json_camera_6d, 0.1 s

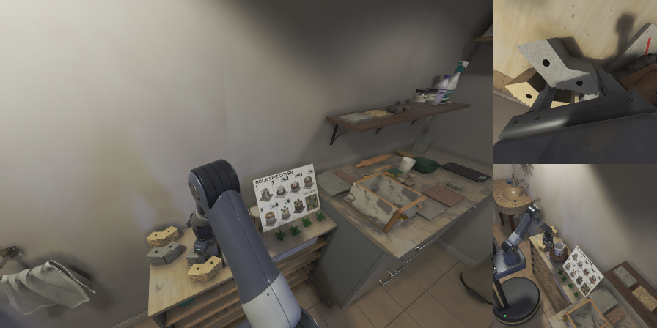R -181 404 773, -1 84 55, 25 -53 81, 82. Base. Camera 829, 0 -84 -54
{"arm": {"position": [-0.181, 0.404, 0.773], "rotation": [-0.968, -0.142, 0.209, 0.253, -0.526, 0.812], "gripper": 0.082}, "base": [0.000, 0.000, 0.000]}

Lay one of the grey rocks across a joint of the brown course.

{"arm": {"position": [-0.181, 0.403, 0.773], "rotation": [-0.968, -0.143, 0.208, 0.252, -0.527, 0.812], "gripper": 0.060}, "base": [0.000, 0.000, 0.000]}
